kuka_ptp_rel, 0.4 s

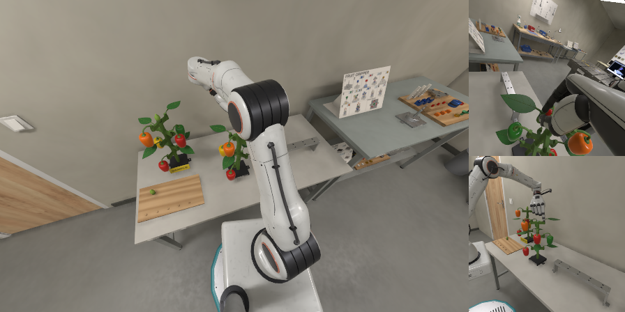R joints -21 33 75 -82 132 102, 611 46 400, 10 -23 -97, -58 -80 13, 0, tips 21 53 175, 24 81 177, 9 64 89, -14 61 80, -31 59 72. Torso joints 572. Base. Camera 16 150 910, 60 -6 -80, -9 -100 0

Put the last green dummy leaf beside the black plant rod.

PTP_REL {A1 -0.03, A2 0.02, A3 -0.03, A4 -0.02, A5 0.05, A6 -0.02}
GRIP(2.1)
SET_thumb({thumb_x -1.3, thumb_y -8.2, thumb_z 2.1})
SET_index({index_x -1.8, index_y 7.9, index_z 2.1})
